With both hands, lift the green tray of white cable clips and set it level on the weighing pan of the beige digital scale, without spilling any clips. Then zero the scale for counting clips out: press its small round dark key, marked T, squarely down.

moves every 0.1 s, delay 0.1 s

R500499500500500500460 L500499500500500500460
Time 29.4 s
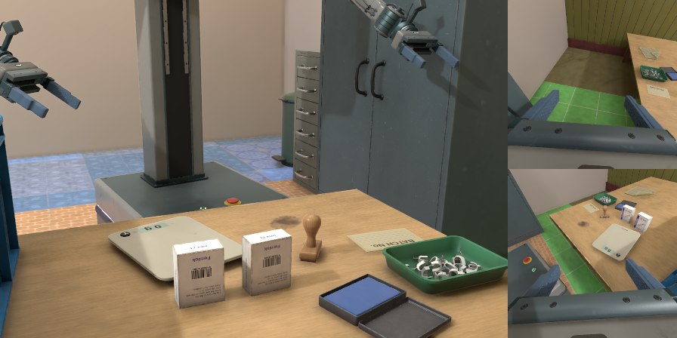C515 R404541507583554483481498402110e313448563 L616525588542547422413498451110e570461709

R503499498499502499460 L499499498499501500460
R508498495497505498460 L499499495497503500460
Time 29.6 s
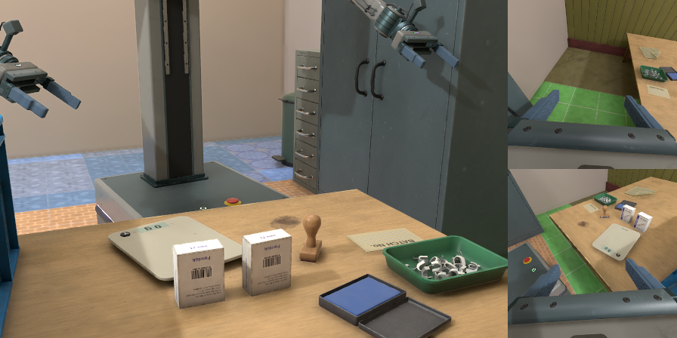C515 R404540507583554483481498402110e313449563 L616525588542547422413498452110e570461709

R517498491494509495500 L498499489494507499500
R525496486492514493460 L497498483490511499500
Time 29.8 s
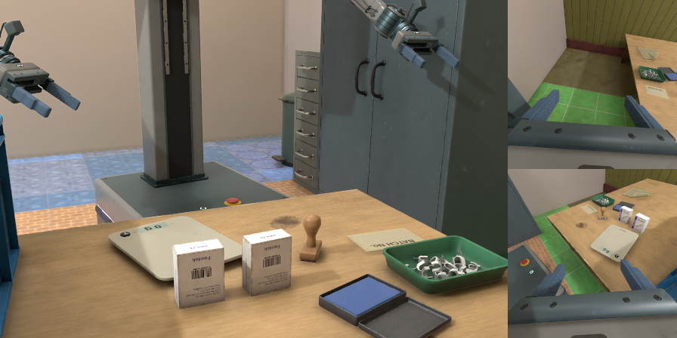C515 R406540506583552478477496403072e313452566 L616525586540545420411497454091e569463709

R532495482490518491460 L496497479487513498460
R535494479490520491465 L495496478485514498460
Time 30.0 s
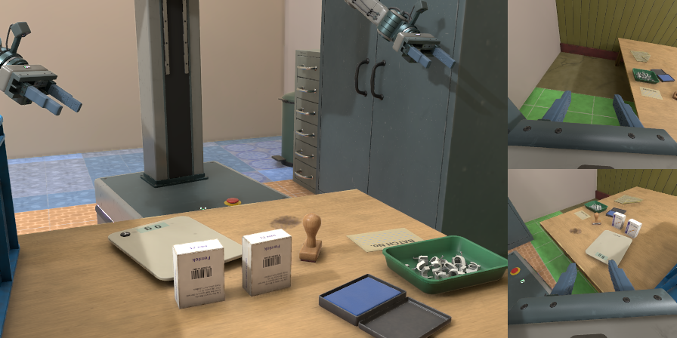C515 R411540503583546467467492406033e316459572 L615525583534539414408494461051e567467707

R536494478490520491500 L494494479484514497467
R537494478490521491500 L494493480484514497500
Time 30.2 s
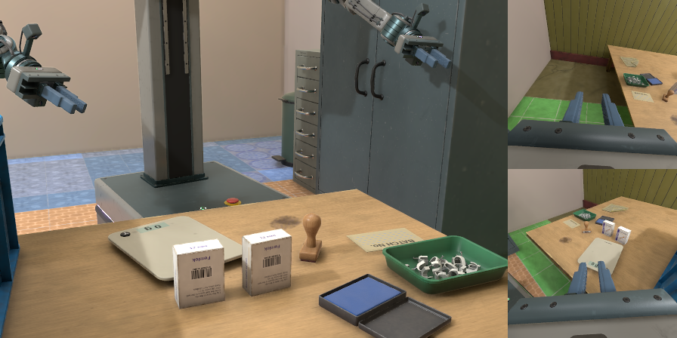C515 R417539499580540455456488411019e321469580 L614524579527531409405493469018e565472705

R539494477491521491500 L493491481483514497500
R541494476492522492500 L492491483483513497500
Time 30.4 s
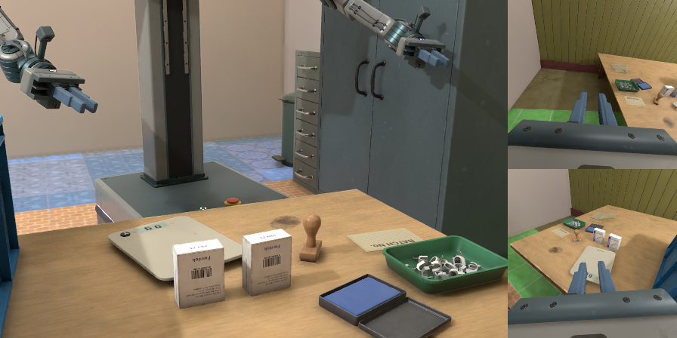C515 R425538495575531441442486420019e329479587 L613522575518519404402492480018e563476702

R544494473493522493500 L491490483483513496500
R547494471494523494500 L491491481484513496500
